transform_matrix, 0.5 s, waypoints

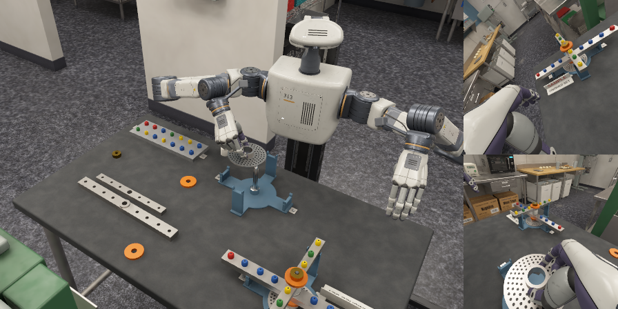R 488 -70 179, -18 51 -84, 95 32 -1, 23, tips 15 20 124, 14 71 125, 6 45 63, -10 43 56, -22 42 51. L 557 383 213, 0 0 -100, -100 0 0, 96, tips 15 12 123, 21 -106 124, 4 -106 125, -13 -107 122, -28 -104 102. Base. Camera 1465 308 971, -73 -32 -61, -41 91 2
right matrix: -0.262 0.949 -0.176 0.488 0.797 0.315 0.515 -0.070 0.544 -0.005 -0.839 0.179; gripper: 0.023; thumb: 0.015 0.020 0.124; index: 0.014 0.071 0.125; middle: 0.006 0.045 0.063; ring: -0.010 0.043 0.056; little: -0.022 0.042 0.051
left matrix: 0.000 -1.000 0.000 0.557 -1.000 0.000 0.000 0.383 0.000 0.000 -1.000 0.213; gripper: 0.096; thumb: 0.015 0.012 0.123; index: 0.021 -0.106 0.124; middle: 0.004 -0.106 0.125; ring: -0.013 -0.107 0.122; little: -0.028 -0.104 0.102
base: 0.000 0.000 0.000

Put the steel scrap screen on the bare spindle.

right matrix: -0.278 0.943 -0.183 0.482 0.788 0.333 0.518 -0.038 0.549 0.000 -0.836 0.100; gripper: 0.008; thumb: 0.016 0.048 0.116; index: 0.019 0.044 0.116; little: -0.021 0.041 0.052
